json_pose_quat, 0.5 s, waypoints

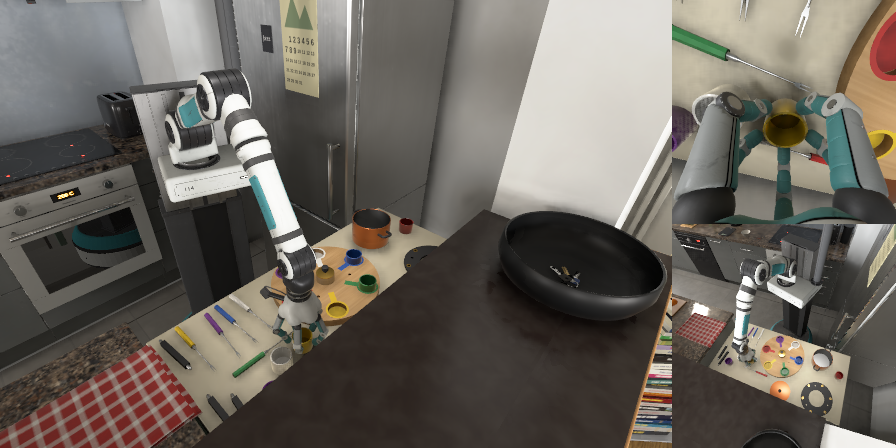R 635 99 42, 0 0 -100, 25 97 0, 57, tips 0 -36 147, 35 -11 146, 21 30 147, -22 30 146, -35 -11 146. Base. Camera 1231 -127 809, -73 40 -55, 48 88 0
{"arm": {"position": [0.635, 0.099, 0.042], "rotation": [0.001, -0.128, -0.992, 0.001], "gripper": 0.057, "thumb": [0.000, -0.036, 0.147], "index": [0.035, -0.011, 0.146], "middle": [0.021, 0.030, 0.147], "ring": [-0.022, 0.030, 0.146], "little": [-0.035, -0.011, 0.146]}, "base": [0.000, 0.000, 0.000]}

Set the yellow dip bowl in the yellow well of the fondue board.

{"arm": {"position": [0.634, 0.099, 0.039], "rotation": [-0.001, -0.128, -0.992, 0.000], "gripper": 0.032, "thumb": [0.000, -0.010, 0.134], "index": [0.001, -0.001, 0.128], "middle": [0.000, 0.001, 0.128], "ring": [0.000, 0.001, 0.128], "little": [0.000, 0.000, 0.128]}}
